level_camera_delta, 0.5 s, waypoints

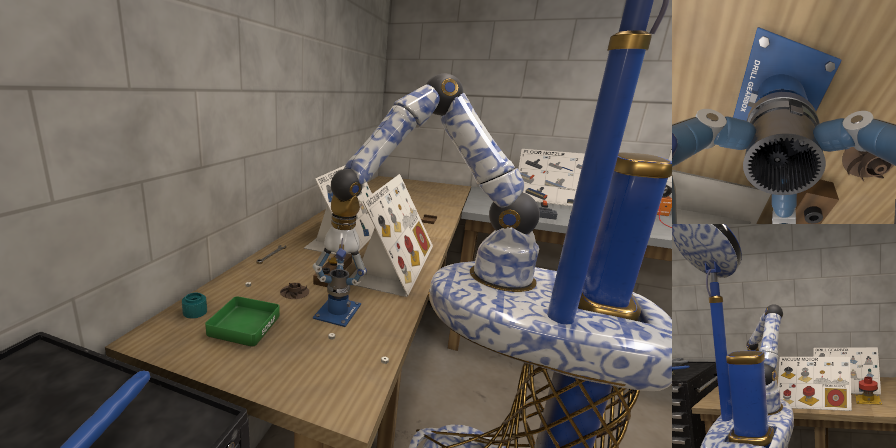R 23 462 909, -3 100 5, -84 -6 54, 43, tips 0 -29 135, 25 15 134, -26 15 135. Base. Camera 1416, 1 32 95, 100 -3 0

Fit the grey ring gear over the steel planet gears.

R500506501500500500485t500514493i484491492m519489489
